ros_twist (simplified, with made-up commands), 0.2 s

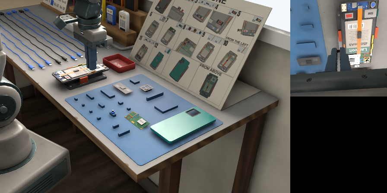R 381 -27 61, 1 0 -100, 31 95 1, 5. Camera -329 -668 509, 73 46 -50, 55 -84 3

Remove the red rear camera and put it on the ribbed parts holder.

twist: {linear: {x: -0.132, y: -0.159, z: -0.003}, angular: {x: 0.00, y: 0.00, z: 0.00}}
gripper: {position: 0.000}
